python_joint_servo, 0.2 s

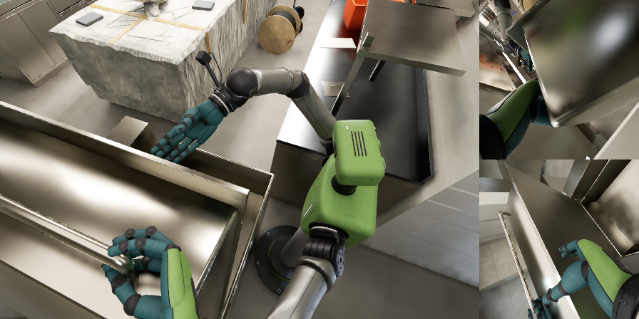R joints 133 5 -79 63 114 -46 154, 496 231 1628, 9 97 24, 62 13 -78, 96, tips 15 -12 123, 22 103 125, 7 95 127, -12 106 122, -28 105 102. L joints 141 56 -52 62 96 -98 -108, 421 471 1677, 99 16 -4, -14 93 35, 0, tips 16 -47 120, 24 -53 124, 4 -48 122, -13 -73 120, -27 -53 109. Camera 253 448 2007, 19 -51 -84, -93 -36 0
right.servo_j([2.328, 0.092, -1.375, 1.107, 1.982, -0.806, 2.692])
right.gripper.move(0.096)
right.move_thumb(0.015, -0.012, 0.123)
right.move_index(0.022, 0.103, 0.125)
right.move_middle(0.007, 0.095, 0.127)
right.move_ring(-0.012, 0.106, 0.122)
right.move_little(-0.028, 0.105, 0.102)
left.servo_j([2.458, 0.982, -0.910, 1.084, 1.672, -1.714, -1.888])
left.gripper.move(0.000)
left.move_thumb(0.016, -0.047, 0.120)
left.move_index(0.024, -0.053, 0.124)
left.move_middle(0.004, -0.048, 0.122)
left.move_ring(-0.013, -0.073, 0.120)
left.move_little(-0.027, -0.053, 0.109)

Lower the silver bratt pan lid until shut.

right.servo_j([2.297, 0.254, -1.373, 1.279, 1.993, -0.804, 2.725])
right.move_index(0.022, 0.106, 0.124)
right.move_middle(0.005, 0.105, 0.126)
right.move_little(-0.028, 0.104, 0.102)
left.servo_j([2.435, 0.960, -0.916, 1.245, 1.700, -1.698, -1.788])
left.move_thumb(0.019, -0.070, 0.108)
left.move_index(0.020, -0.040, 0.118)
left.move_middle(0.005, -0.047, 0.121)
left.move_ring(-0.012, -0.070, 0.121)
left.move_little(-0.028, -0.053, 0.109)
